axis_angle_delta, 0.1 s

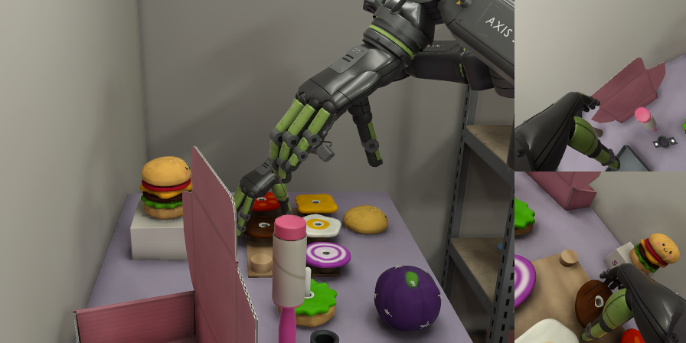R 479 -352 39, 0 0 -100, 98 20 0, 94, tips 15 -13 123, 21 102 125, 4 91 125, -13 89 122, -28 91 109. L 533 113 351, 0 0 -100, -100 0 0, 96, tips 15 12 123, 21 -106 124, 4 -106 125, -13 -107 122, -28 -104 102. Base. Camera 793 759 611, -24 -90 -37, -97 26 1

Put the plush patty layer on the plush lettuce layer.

right position: 0.0 0.0 0.1; gripper: 7.3; thumb: 0.0 1.8 0.5; index: -0.1 -0.8 0.3; middle: 0.0 -0.6 0.0; ring: 0.0 0.3 0.0; little: 0.0 0.3 -0.1
left position: 0.0 0.0 0.0
base: 0.0 0.0 0.0
